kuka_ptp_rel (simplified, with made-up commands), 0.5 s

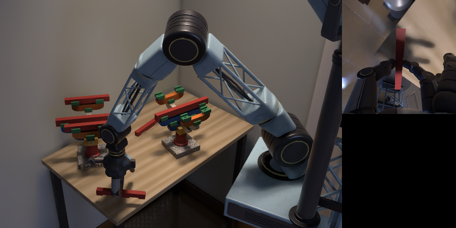R joints -36 38 -20 119 27 27 64, 596 186 68, 1 0 -100, 36 -93 0, 13, tips 0 -19 175, 30 115 165, 0 17 178, -30 115 165. Torso joints 469. Camera -102 1186 1226, 36 -74 -56, -89 -45 1

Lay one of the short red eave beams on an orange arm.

PTP_REL {A1 3.46, A2 -14.48, A3 -3.83, A4 10.40, A5 -9.45, A6 2.49, A7 -10.98}
GRIP(0.3)
SET_thumb({thumb_x 0.0, thumb_y 1.2, thumb_z -1.4})
SET_index({index_x 0.0, index_y -11.8, index_z 7.2})
SET_middle({middle_x 0.0, middle_y -2.1, middle_z -2.1})
SET_ring({ring_x 0.0, ring_y -12.0, ring_z 7.3})
